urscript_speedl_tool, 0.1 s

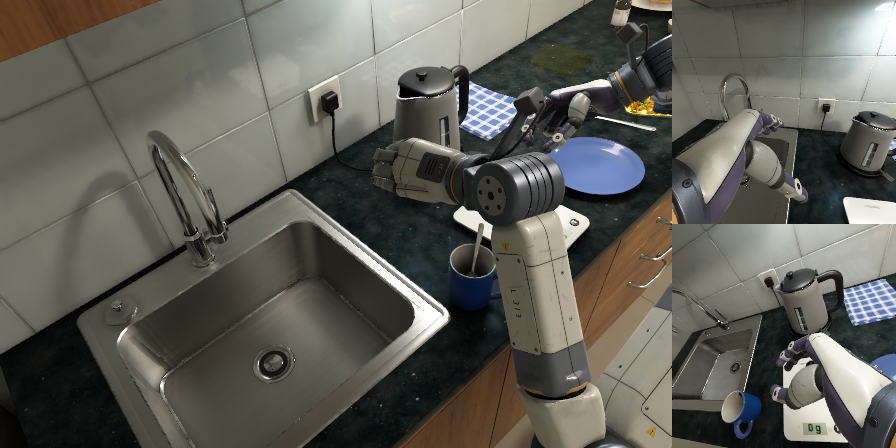R 286 564 727, -66 56 -50, -47 22 86, 29, tips 15 25 125, 24 69 126, 6 69 125, -10 40 66, -21 39 59. L 71 485 587, 5 74 67, 89 27 -37, 96, tips 15 12 123, 21 -106 124, 4 -106 125, -13 -107 122, -28 -104 102. Base. Camera 1691, -9 70 71, 99 12 0

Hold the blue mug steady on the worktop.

speedl(in_tool([-0.004, -0.073, 0.209, -0.35, 0.02, 0.36]), a=5) # right
rq_move(179) # right
set_thumb([0.000, 0.029, -0.005]) # right
set_index([0.000, 0.000, 0.000]) # right
set_middle([0.000, -0.017, -0.005]) # right
set_ring([0.000, 0.000, 0.000]) # right
set_little([0.000, 0.000, 0.000]) # right
speedl(in_tool([-0.048, 0.040, 0.100, -0.59, 0.08, 0.36]), a=5) # left
rq_move(0) # left
set_thumb([0.000, 0.000, 0.000]) # left
set_index([0.000, 0.000, 0.000]) # left
set_middle([0.000, 0.000, 0.000]) # left
set_ring([0.000, 0.000, 0.000]) # left
set_little([0.000, 0.000, 0.000]) # left
set_base([0.000, 0.000, 0.00])
